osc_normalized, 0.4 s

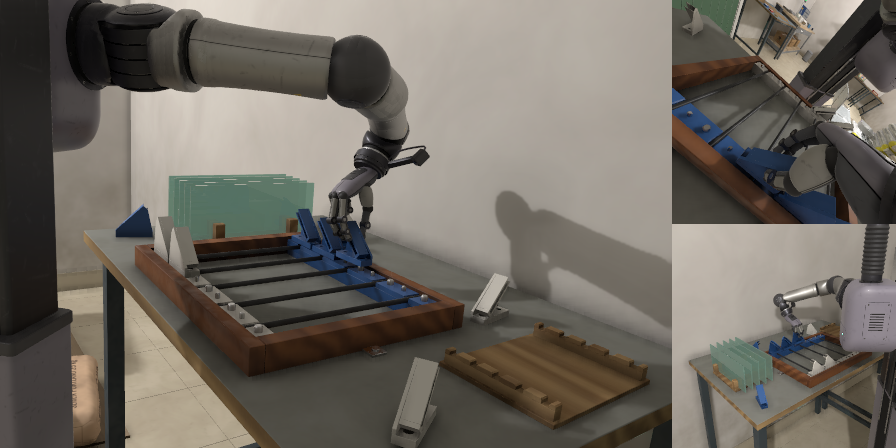R 273 -433 888, -11 -14 -98, -69 73 -3, 20, tips 12 23 105, 19 55 105, 5 56 105, -8 36 47. Base. Camera -670 -551 1113, 96 15 -22, 17 -98 7

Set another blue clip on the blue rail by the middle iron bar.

[0.000, 0.003, -0.049, -0.008, -0.009, 0.000, 0.87, 0.000, 0.000, 0.000, 0.000, 0.000, 0.000, 0.000, 0.000, 0.000, 0.000, 0.000, 0.000, 0.000, 0.000, 0.000]
